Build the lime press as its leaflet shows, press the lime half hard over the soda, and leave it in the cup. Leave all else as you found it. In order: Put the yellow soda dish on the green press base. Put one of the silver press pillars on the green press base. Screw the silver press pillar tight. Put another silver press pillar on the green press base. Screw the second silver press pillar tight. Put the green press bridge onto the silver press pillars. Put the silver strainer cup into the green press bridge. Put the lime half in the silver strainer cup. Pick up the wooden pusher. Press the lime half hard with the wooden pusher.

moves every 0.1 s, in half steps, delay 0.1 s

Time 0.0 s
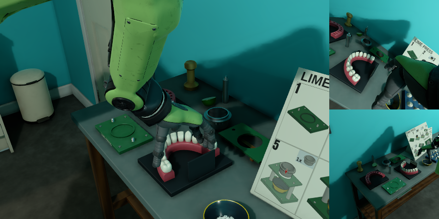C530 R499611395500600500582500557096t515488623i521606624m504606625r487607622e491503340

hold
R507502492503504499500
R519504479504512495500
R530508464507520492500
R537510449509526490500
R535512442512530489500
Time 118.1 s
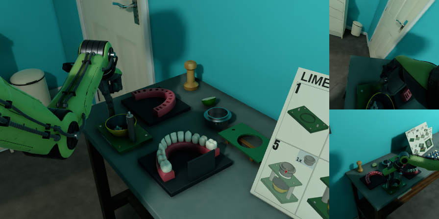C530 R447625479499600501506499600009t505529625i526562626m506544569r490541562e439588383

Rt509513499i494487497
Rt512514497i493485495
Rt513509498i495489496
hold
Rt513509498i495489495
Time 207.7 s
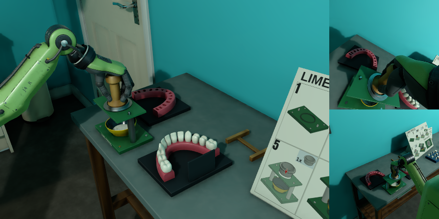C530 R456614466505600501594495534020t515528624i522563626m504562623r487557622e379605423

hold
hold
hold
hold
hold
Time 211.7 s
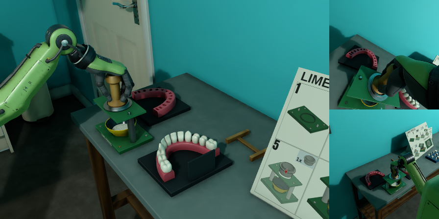C530 R456614466505600501594495534020t515527624i522563626m504562623r487557622e379605423

R499530496
R499504496
R500472498499502506500
R500440498
R513426505500504498500
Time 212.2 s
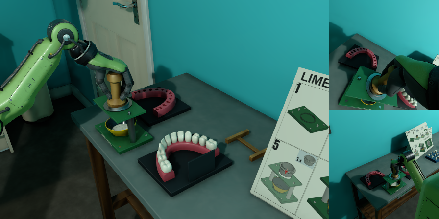C530 R456610465501600499594499533020t515528624i522563626m505563625r487557622e381604424

R535442511500504498500
R566472517500504500500
R591496524500504498500
R599522526
R591544524501502496500
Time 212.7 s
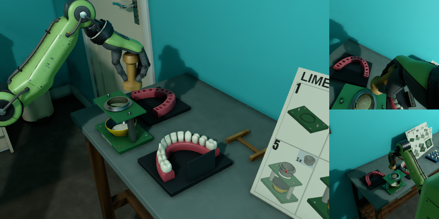C530 R471601469503600500595498530020t515528624i522563626m505563625r487557622e394596429

R570570518
R549588512501500496500
R525586505
R510568502501498496500
R502540500
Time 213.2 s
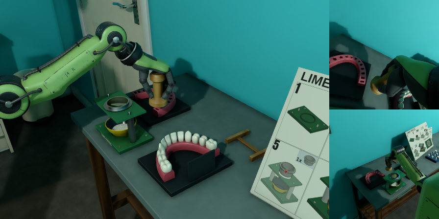C530 R485619473504600500595496530020t515528624i522563626m505563625r487557622e398592431

hold
hold
hold
hold
hold
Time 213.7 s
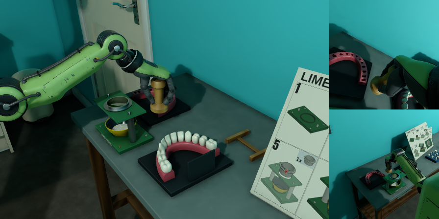C530 R485622473505600500595495531020t515528624i522563626m505563625r487557622e397593431

hold
hold
hold
hold
hold
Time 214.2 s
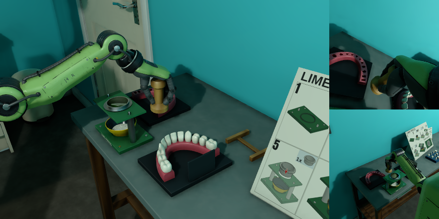C530 R485622473505600500595495531020t515528624i522563626m505563625r487557622e397593431

R498500502i498483494m500490496
hold
hold
R500500500 B501500501
B510500509
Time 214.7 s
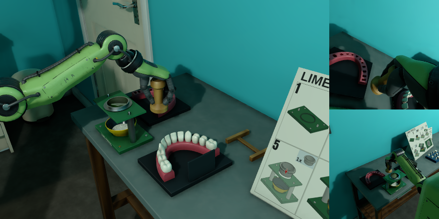C530 R485622473505600501595495531020t515528624i521563626m504562625r487557622e397594431

B525500523
R505502507 B541501533
B552501538
R507506506499500502500 B556501544
R499500502 B554501544
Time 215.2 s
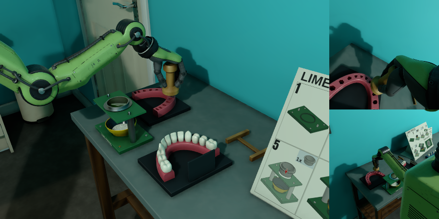C530 R495622503505600501591495542020t515528624i521563626m504562625r487557622e410593448

B545501539
B532500528
R497496497 B516499513
R498496490t502527491
R495494491
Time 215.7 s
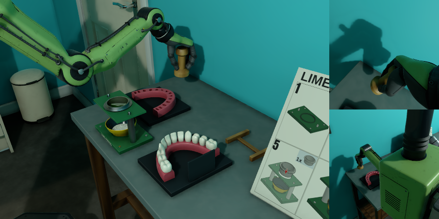C530 R504623532504600501586496551020t515528624i521563626m504562625r487557622e427593471

hold
R498500504
hold
hold
hold
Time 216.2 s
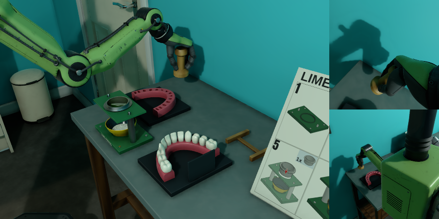C530 R503622531504600502586495551020t515528624i521563626m504562625r487557622e426593470

hold
Rt501527490i500484494m501489495
hold
R504506502 B500500500
R513518506499496497500
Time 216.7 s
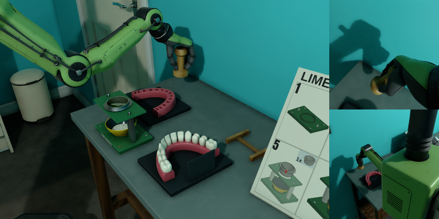C530 R503622531505600502586495551020t514528624i523563626m504562625r487557622e426593470

R523534513495492496500
R532546517494490493500
R532546517496490494500
R525538513496492494500
R516524509
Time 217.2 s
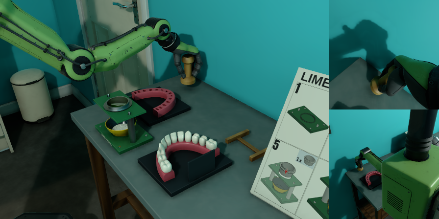C530 R509632534508600499582494557019t514528624i523563626m504562625r487557622e429590473

R509512504499498497500
Rt503527490
hold
R500500500
hold
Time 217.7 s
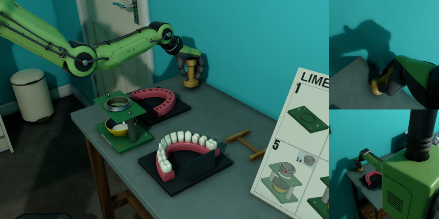C530 R511635535510599498581493559019t514528624i523563626m504562625r487557622e431588475

hold
hold
R498502499t504527490m500488494
R498506499
R498510499498498499500
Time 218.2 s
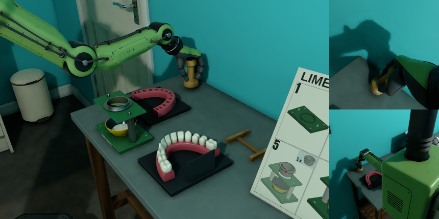C530 R511635535510599498581493559019t515528624i523563626m504562624r487557622e431588475

R500510500
R500510500
R500508500
R500508500
R500508500
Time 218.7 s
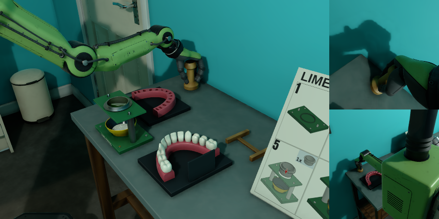C530 R511638535510599498580493560019t515528624i523563626m503561624r487557622e431588475

R500506500500498500500
hold
hold
R502500501500500500500
hold
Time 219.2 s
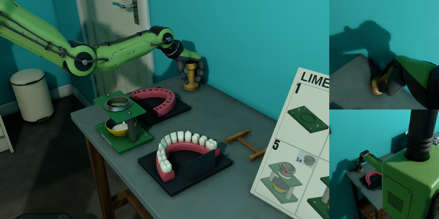C530 R511638535511599497580493560019t515528624i523563626m503561624r487557622e431588475

hold
hold
hold
R498502499t502522493i498487496m501491497
Rt501509498i499495499m501497499
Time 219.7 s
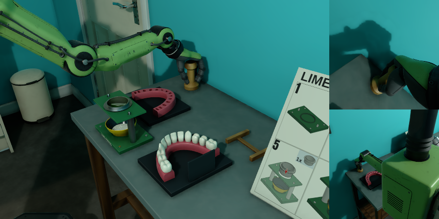C530 R512638535511599498580493560019t515528624i523563626m503561624r487557622e431588475

Rt500499500i500501500m500501500r500501500
Rt500498500i500502500m500502500r500502500
Rt500497500i500503500m500503500r500504500
Rt500496500i500504500m500504500r500505500
Rt500490500i500512499m500512500r500512500
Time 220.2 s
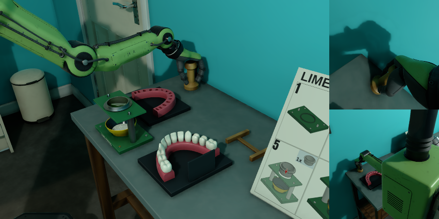C530 R511638535511599497580493560025t515525624i523567626m503564624r487560622e431588475

Rt500483500i499520499m500518501r500518500
Rt500487500i499514499
Rt500493500i499506500r500512500
Ri499500500m501503500r500508499
hold
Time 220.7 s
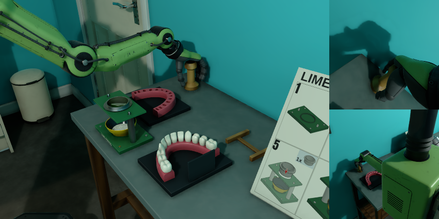C530 R511638535511599497580493560058t515510624i522584625m503583625r487580622e431588475

R500496500
R500482500500502500500
R498464499501502503500
R498438499500504504500
R500416500500506504500
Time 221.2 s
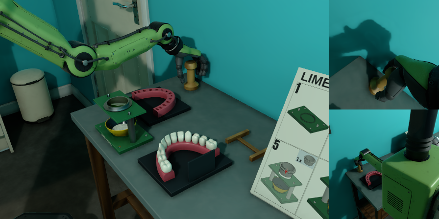C530 R511633535510600498580494559059t515510624i521584625m504583625r487584621e431588475

R502406501502508505500
R498406499502508505500
R485418493502506505500
R467430485502506505500
R443450476501506507500
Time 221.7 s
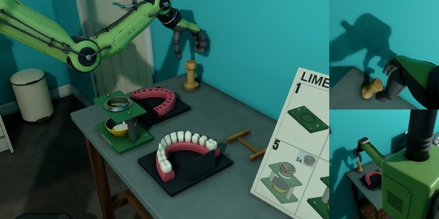C530 R509611534506600499584496554059t515510624i521584625m504584625r487584621e433585476

R424462468501504507500
R413478465
R413486465500500504500
R425494471500498504500
R442498478
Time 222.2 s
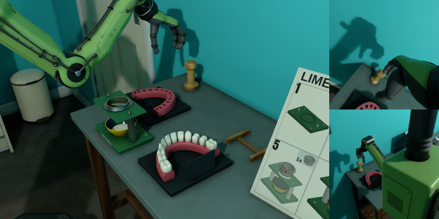C530 R489603526501600500586499552059t515510624i521584625m504584625r487584621e426594471

R468502488
R488502497499500502500
hold
hold
hold
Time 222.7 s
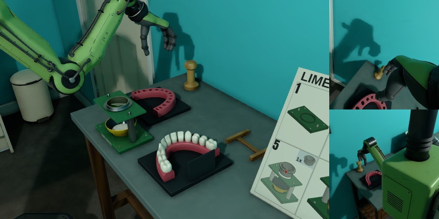C530 R484603523500600500585500552059t515510624i521584625m504584625r487584621e421597468

hold
hold
hold
hold
hold
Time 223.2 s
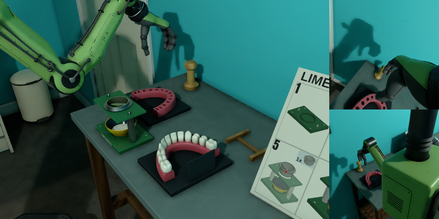C530 R484603524500600500585500552059t515510624i521584625m504584625r487584621e421597468

hold
hold
hold
hold
hold
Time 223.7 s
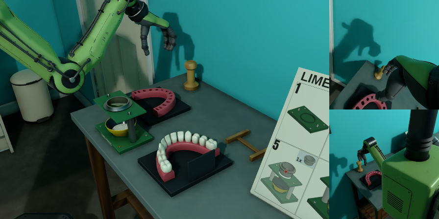C530 R484603524500600500585500552059t515510624i521584625m504584625r487584621e421597468

hold
hold
hold
hold
hold
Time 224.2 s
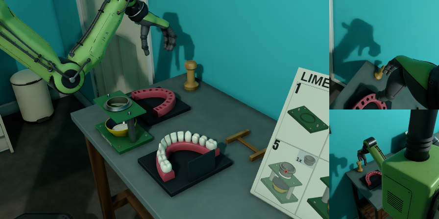C530 R484603524500600500585500552059t515510624i521584625m504584625r487584621e421597468

done
